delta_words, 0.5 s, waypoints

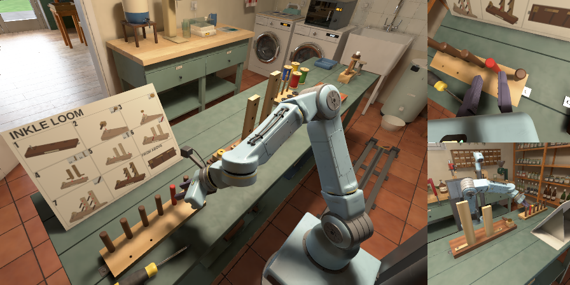R -63 501 389, -74 65 18, 23 0 97, 29. Camera 601, 3 65 76, 100 -5 0

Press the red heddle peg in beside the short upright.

R left 18 down 15 away 5 tipnear 1 cw 1
